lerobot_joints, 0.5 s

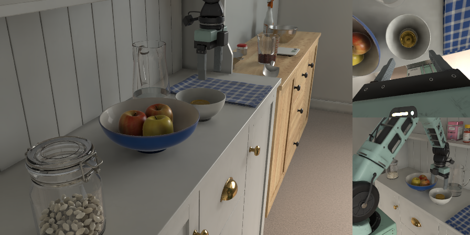R joints -5 42 8 96 -8 42 20, 752 -23 146, 1 1 -100, -6 -100 -1, 90. Torso joints 797. Camera 383 913 434, 42 -82 -39, -89 -45 -2
{"j1.pos": -4.6, "j2.pos": 42.1, "j3.pos": 8.0, "j4.pos": 96.1, "j5.pos": -7.7, "j6.pos": 41.8, "j7.pos": 20.0, "grip.pos": 81, "t1.pos": 797.4}

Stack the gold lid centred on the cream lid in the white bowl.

{"j1.pos": -3.7, "j2.pos": 32.1, "j3.pos": 8.7, "j4.pos": 104.9, "j5.pos": -6.6, "j6.pos": 43.4, "j7.pos": 19.6, "grip.pos": 100, "t1.pos": 797.3}
